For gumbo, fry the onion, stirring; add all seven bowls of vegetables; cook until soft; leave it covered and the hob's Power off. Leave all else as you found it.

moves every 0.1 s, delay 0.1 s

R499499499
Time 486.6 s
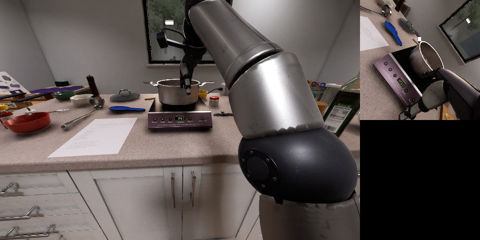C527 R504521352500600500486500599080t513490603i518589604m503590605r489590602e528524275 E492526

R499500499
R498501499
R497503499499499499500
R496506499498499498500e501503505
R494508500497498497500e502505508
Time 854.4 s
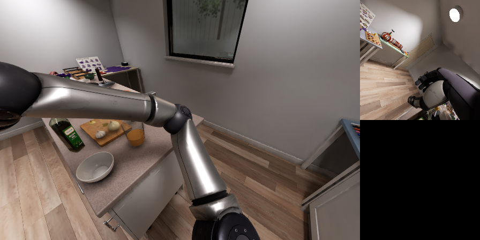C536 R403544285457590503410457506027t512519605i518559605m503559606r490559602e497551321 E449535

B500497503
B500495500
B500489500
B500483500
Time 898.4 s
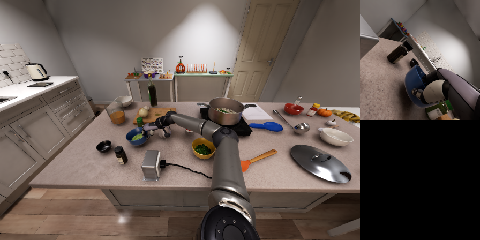C536 R451620376465594501406465496000t515535603i518546605m503541605r490542601e541579329 E449535

R504474497
hold
R501492498
hold
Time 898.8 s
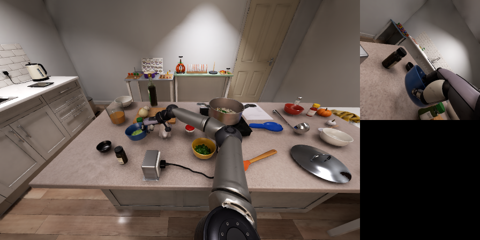C536 R452612375465594501406465496000t515535603i517546605m503541605r490542601e543577328 E449535

hold
Rt502535476
hold
hold
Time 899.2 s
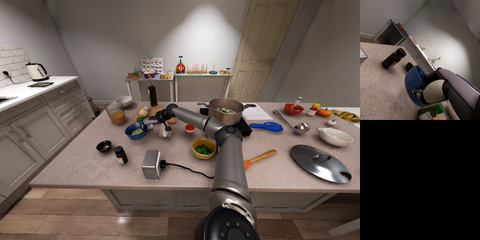C536 R452611375465594501406465496000t515535603i517546605m503541605r490542601e543576328 E449535

hold
R505493501500503501500
R511487503500506502500
R523476508499512504500
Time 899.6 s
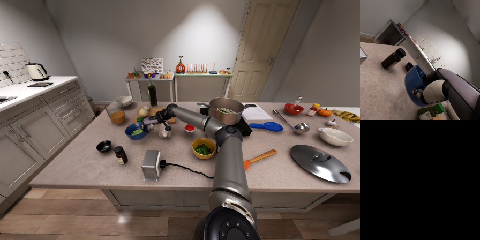C536 R452611375465594501406465496000t515535603i517546605m503541605r490542601e543576328 E449535

R534467513498517505500
R542459516497521506500
R546455518497524506500t501535476i498474484
R548454519497525506500
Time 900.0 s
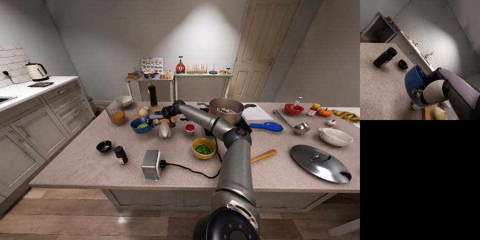C536 R461602379462592505408461511000t515535603i517546605m503541605r490542601e551576325 E449535

R548453519497526506500
R548455520497526506500
R549457520497526507500
R549462520497526507500e518504488
